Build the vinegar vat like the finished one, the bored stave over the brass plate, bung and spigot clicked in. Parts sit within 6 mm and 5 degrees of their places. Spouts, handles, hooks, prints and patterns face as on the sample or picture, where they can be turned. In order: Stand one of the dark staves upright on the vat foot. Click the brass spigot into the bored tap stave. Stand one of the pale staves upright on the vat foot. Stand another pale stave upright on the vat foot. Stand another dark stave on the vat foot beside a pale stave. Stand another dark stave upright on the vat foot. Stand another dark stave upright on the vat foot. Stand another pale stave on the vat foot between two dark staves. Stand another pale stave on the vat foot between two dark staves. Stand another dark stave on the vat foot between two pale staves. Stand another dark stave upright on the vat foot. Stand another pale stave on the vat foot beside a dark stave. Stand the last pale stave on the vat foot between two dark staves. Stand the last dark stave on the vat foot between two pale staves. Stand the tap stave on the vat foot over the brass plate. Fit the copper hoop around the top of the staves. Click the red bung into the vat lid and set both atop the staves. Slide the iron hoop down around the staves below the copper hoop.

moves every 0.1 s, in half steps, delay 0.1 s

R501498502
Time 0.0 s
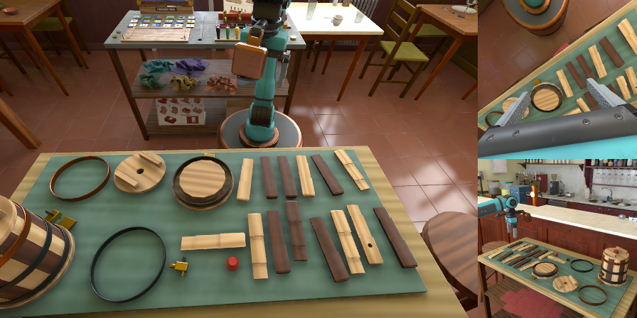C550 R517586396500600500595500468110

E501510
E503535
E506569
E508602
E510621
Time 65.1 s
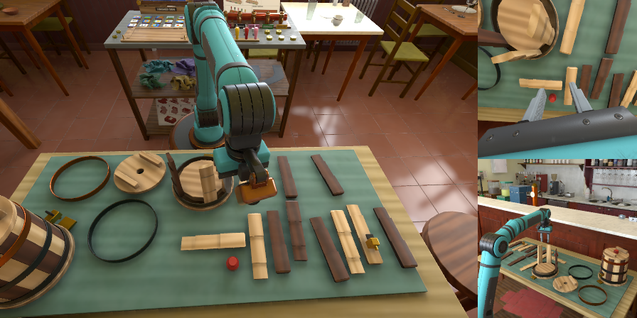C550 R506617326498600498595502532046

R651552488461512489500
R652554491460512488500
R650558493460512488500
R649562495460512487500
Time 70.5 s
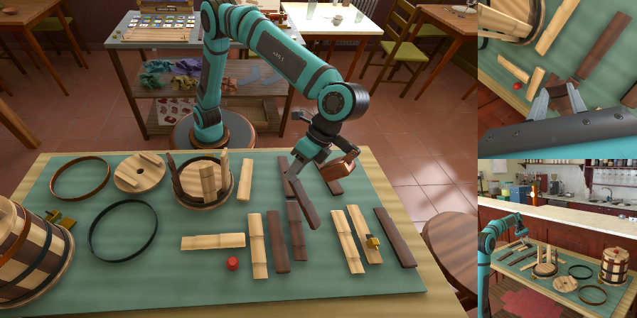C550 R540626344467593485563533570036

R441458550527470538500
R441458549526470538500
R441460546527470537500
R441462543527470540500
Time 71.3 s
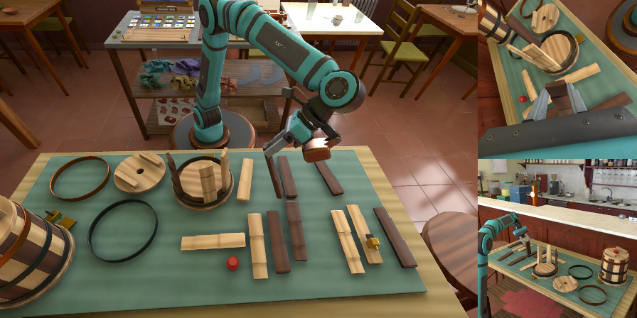C550 R523615357436576493524528593036

R445472529527470539500
R445472523527472538500
R448476520526472537500
R447476517524474537500
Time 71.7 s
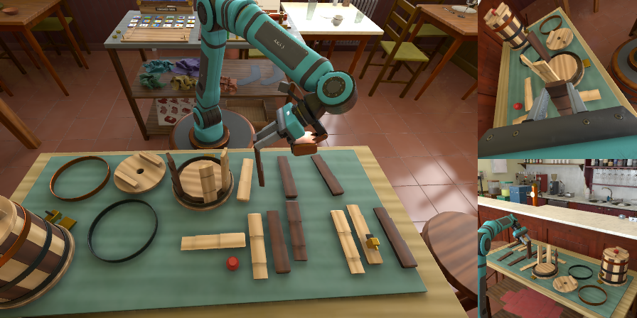C550 R514611360423563492504517598036

R448480513523474534500
R448484511519478528500
R450490505517482525500
R452498501512488517500
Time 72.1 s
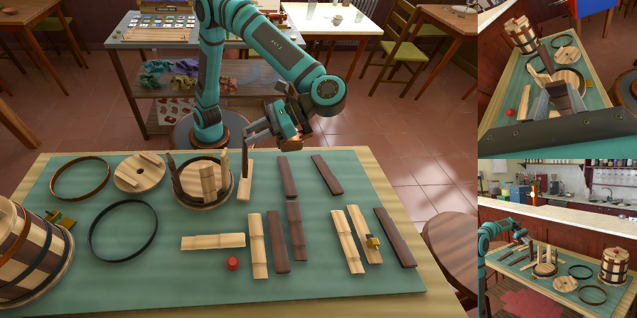C550 R507609362414550488489505599036

R454504498
R462506499
R470504500
R482502501
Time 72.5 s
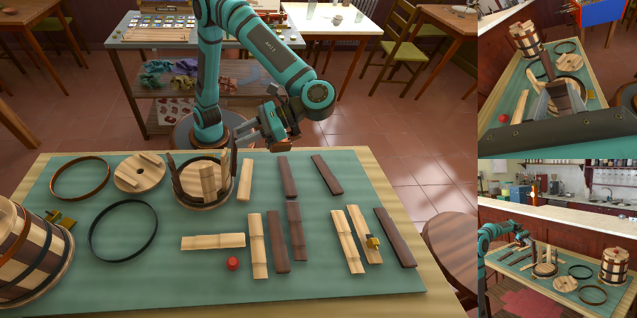C550 R500610362412546487485500599036

hold
hold
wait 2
R496498501
R492500501
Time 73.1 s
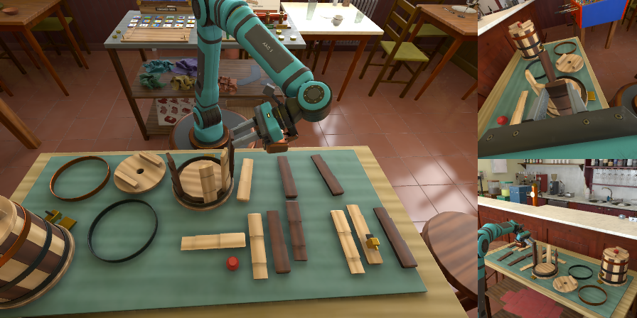C550 R499610362412546487485500599036

R488500500
R486502502498500500500
R488504502
R491508503
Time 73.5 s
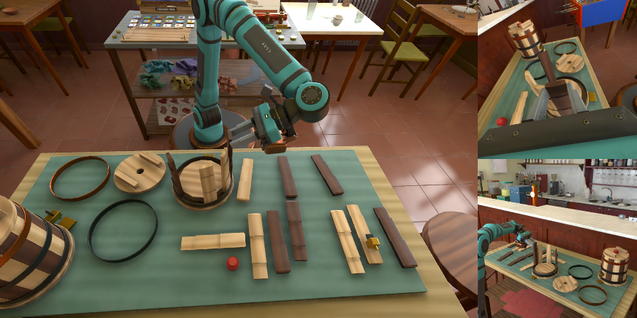C550 R497611361412546487485500599036

R495510503
R498512502
R500514502
R500514502
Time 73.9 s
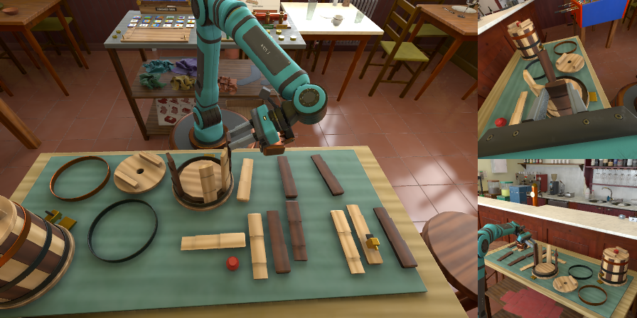C550 R496612361412546487485500599036

R500514502
R497514504
R497514504
R497514504
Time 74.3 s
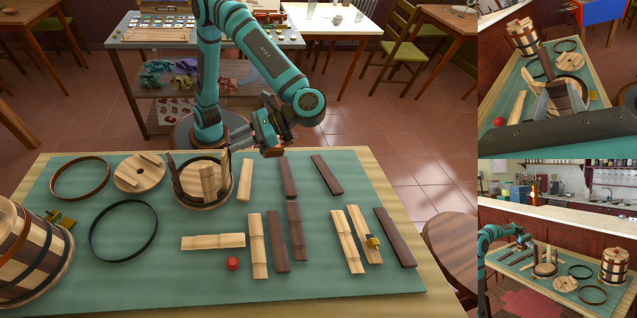C550 R496615361412546487485500599036

R500512502
R500508502
hold
hold
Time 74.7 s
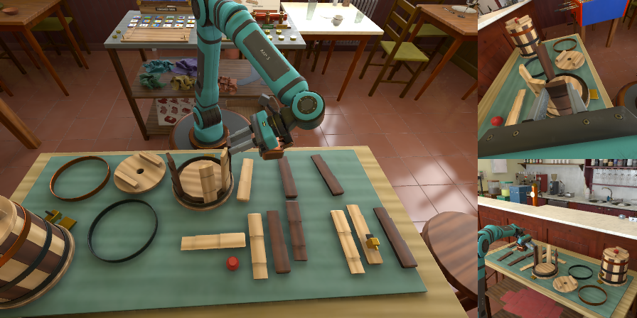C550 R496617361412546487485500599036

hold
R497498504500500502510
hold
hold
R500498502500500500500
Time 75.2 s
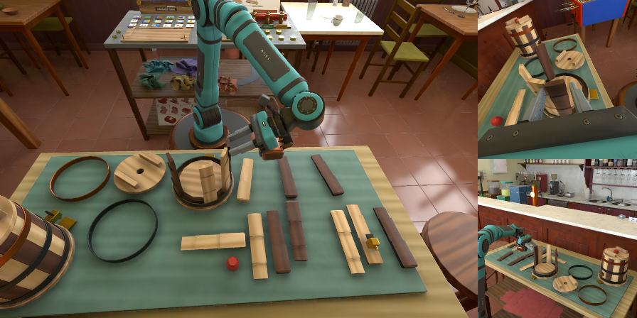C550 R496617361412545487485500599046

R502496502
R508492503
R516484504
R529474506
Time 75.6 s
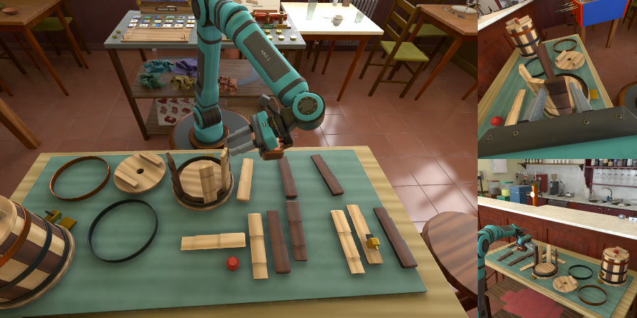C550 R497617361412545487485500599046

R543468509498502498500
R555472510495508493500
R563484510488514486500
R572500508483522477500
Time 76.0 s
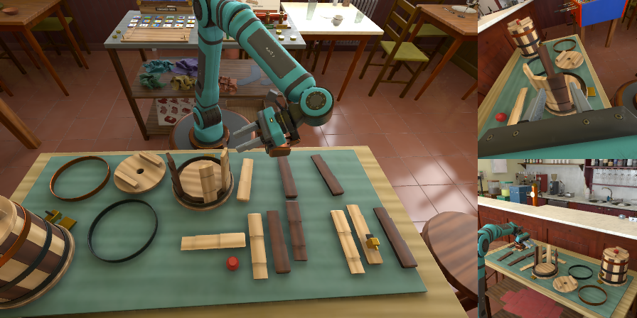C550 R501614362412545487486501599046

R576512507477528471500
R580524504475532467500
R582530501474534467500
R586534499474534466500
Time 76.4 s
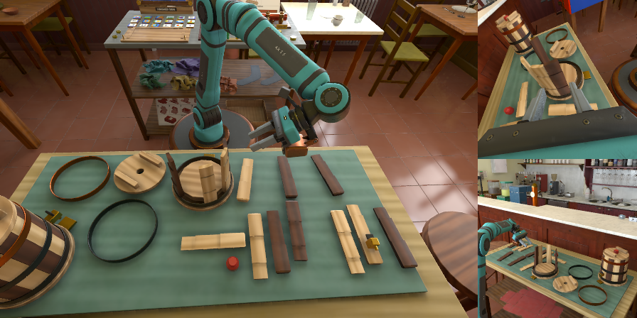C550 R513615363417556493499512599046

R590538494473534465500
R594538491473536466500
R596540490473536466500
R599540486472536465500
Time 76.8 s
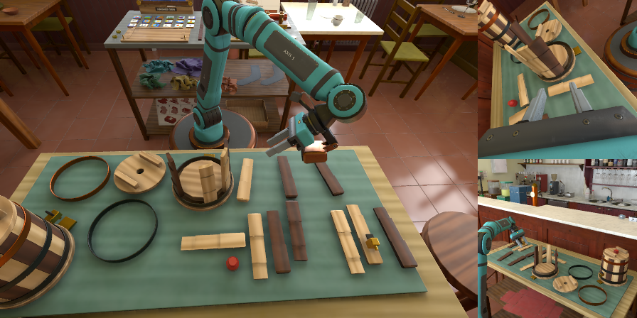C550 R527621362427569498520524595046

R604538484472534466500
R607536481471534465500
R612532478473534466500
R614530474472534465500
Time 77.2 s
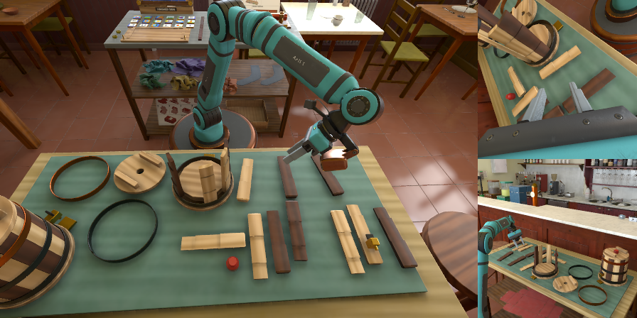C550 R542627359440580499541532585046

R616528469473534465500
R617524467473534465500
R621522464474534465500
R622520461473536465500
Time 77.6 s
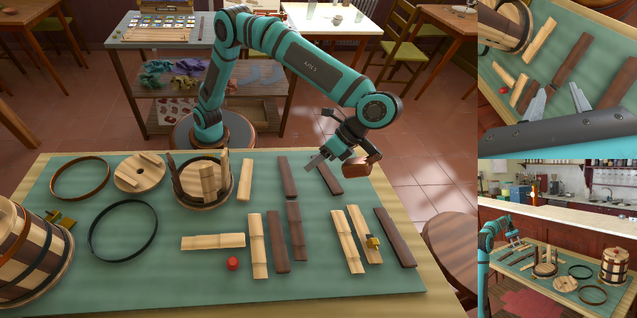C550 R559632355455589497561534572046

R625520459472536466500
R625518457473536465500
R625516453473534463500
R625514452473534465500
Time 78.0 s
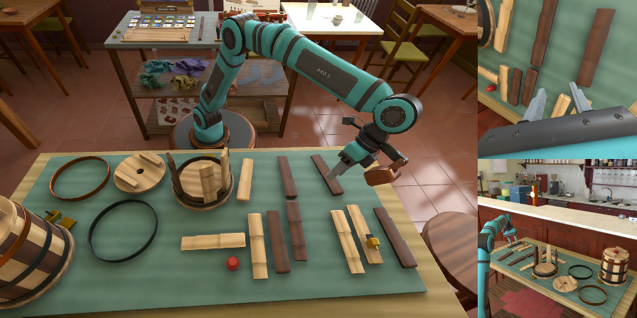C550 R576635349468594492577531556046

R622516452475536464500
R620516452474536464500
R613518452474536464500
R606520457475536465500
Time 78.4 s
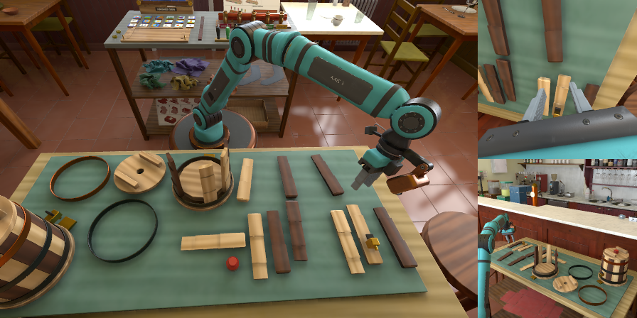C550 R597638341485597483592521534046

R596524461475536467500
R583528467477532469500
R566532474479528473500
R543538482485518482500
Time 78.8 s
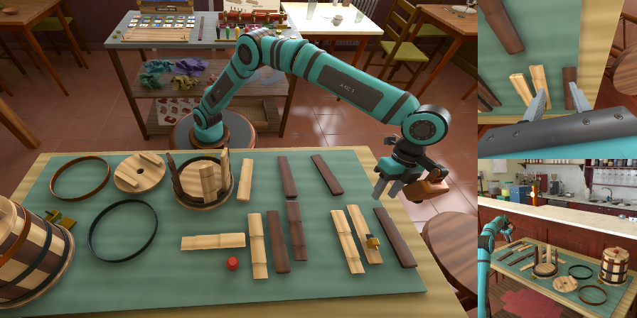C550 R612642335497596472599507515046

R523540490
R508534497
R502526502
hold
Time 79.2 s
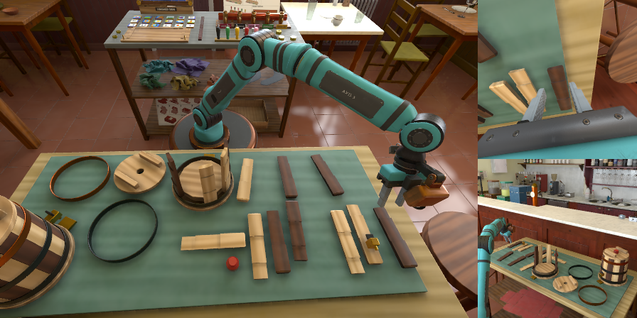C550 R618648332502594466600501506046

hold
hold
R498498502
hold
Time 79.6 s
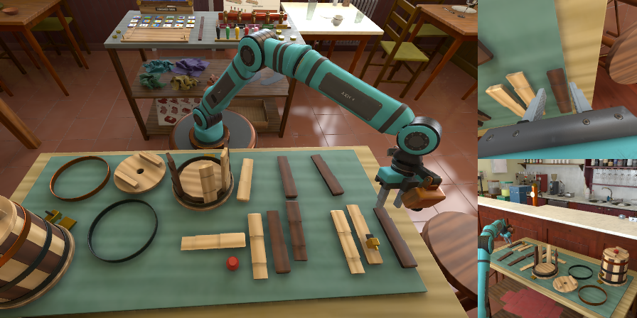C550 R618650332502594466600500507046

hold
R498512502
R500526502
R500538502
R500542502
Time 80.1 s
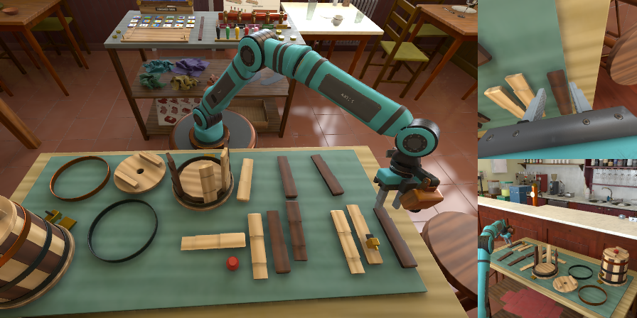C550 R618653332502594466600500507046

R500536502
R498530502
R498522502
R498514502
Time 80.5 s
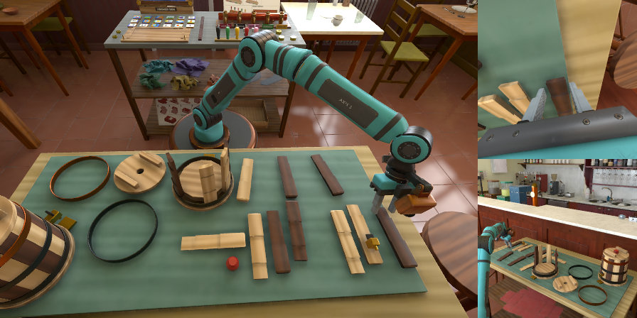C550 R618658332502594466600500507046

hold
hold
hold
R500496502500502500460
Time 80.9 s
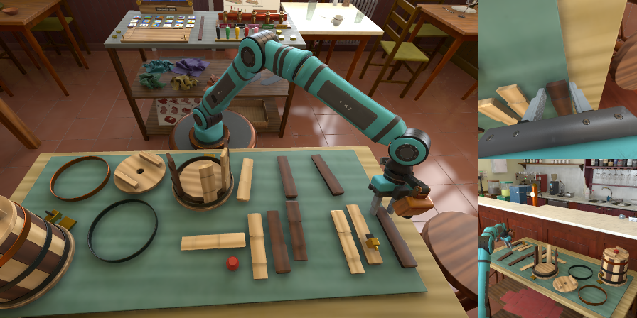C550 R618660332502594466600500507046

R500496502500502500460
R500496502500500500460
hold
R498492504
R498486504
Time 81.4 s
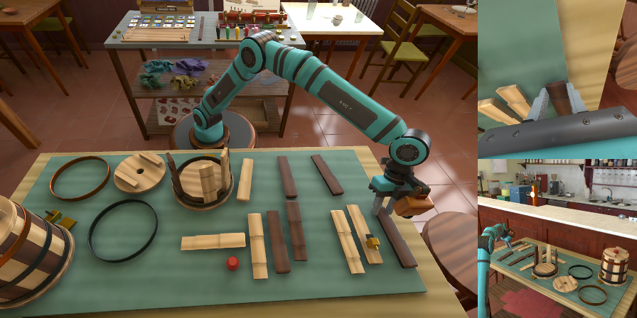C550 R618660332502594466600500506036

R498472504
R500454502
R492442503498496502500
R476436506497490508500
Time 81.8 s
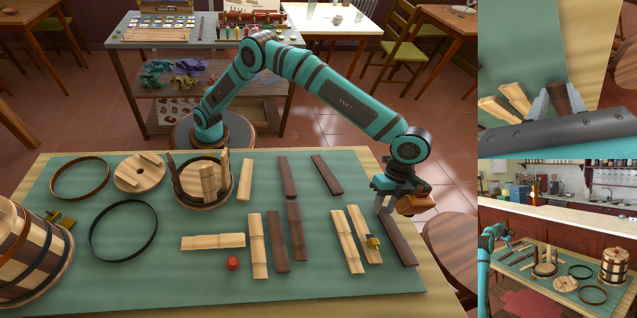C550 R618658332502594466600500506036

R455438513497482516500
R434440519498474524500
R417444522499468530500
R402450525499464534500
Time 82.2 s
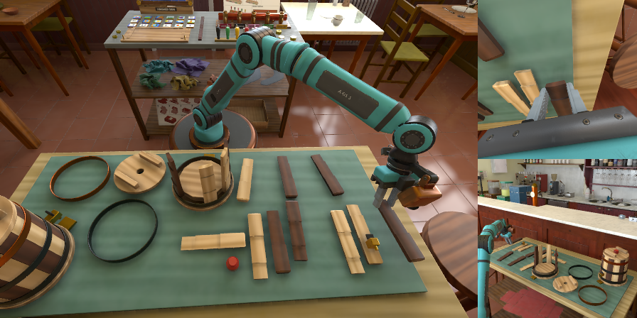C550 R613649333499594465599506514036

R391452527497462536500
R384454530497460538500
R378456531497460539500
R374460532499460540500
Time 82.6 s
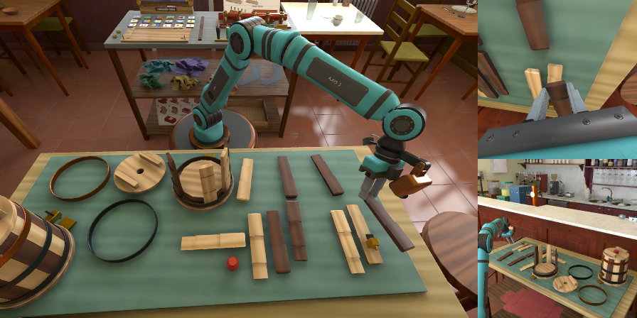C550 R598642337489592463592524532036

R372464531501460539500
R372466531501460538500
R374466532501460539500
R374468532501462539500
